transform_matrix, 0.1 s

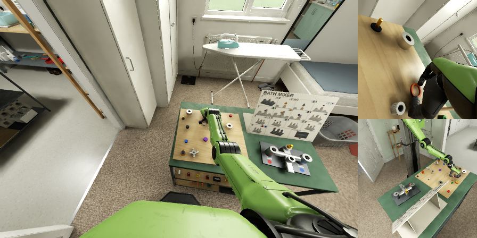R 692 -146 7, 10 -24 -97, 93 37 0, 15, tips 17 24 107, 18 66 108, 6 43 74, -10 40 66. Base. Camera 123 6 734, 60 5 -80, 9 -100 0
matrix: -0.357 0.929 0.101 0.692 0.897 0.371 -0.241 -0.146 -0.261 0.005 -0.965 0.007; gripper: 0.015; thumb: 0.017 0.024 0.107; index: 0.018 0.066 0.108; middle: 0.006 0.043 0.074; ring: -0.010 0.040 0.066
base: 0.000 0.000 0.000

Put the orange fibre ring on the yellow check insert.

matrix: -0.360 0.928 0.098 0.691 0.897 0.373 -0.239 -0.147 -0.258 0.002 -0.966 0.005; gripper: 0.013; thumb: 0.017 0.026 0.106; index: 0.017 0.064 0.107; middle: 0.006 0.044 0.071; ring: -0.010 0.040 0.063
